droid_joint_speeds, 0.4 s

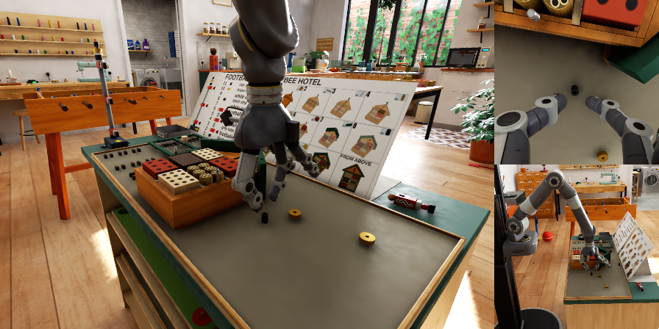R joints 16 39 13 119 -27 24 6, 533 -43 72, 6 0 -100, 100 0 6, 25, tips 0 -25 176, 30 124 157, 0 22 178, -30 125 157. Torso joints 768. Camera 186 -328 309, 67 65 -36, 69 -72 0

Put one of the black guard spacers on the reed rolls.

[-0.07, 0.15, -0.08, -0.03, -0.01, -0.15, 0.08, 0.91, 0.000, 0.006, -0.002, 0.000, -0.003, 0.001, 0.000, -0.007, -0.001, 0.000, 0.000, 0.000, 0.000]
